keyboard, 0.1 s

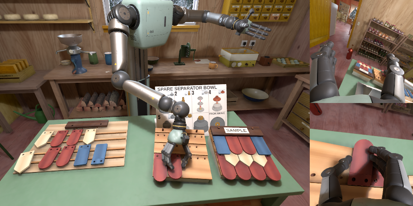R 93 572 415, -10 77 -63, -96 -24 -15, 41, tips 0 -33 145, 23 27 146, 0 27 146, -23 36 147. L 550 112 920, 20 7 -98, -93 -30 -21, 126, tips 0 76 145, 23 -74 147, 0 -74 147, -23 -74 147. Base. Camera 654, 0 54 84, 100 0 0

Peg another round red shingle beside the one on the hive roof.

R> x13 middle 0 1 0 ring 0 1 0
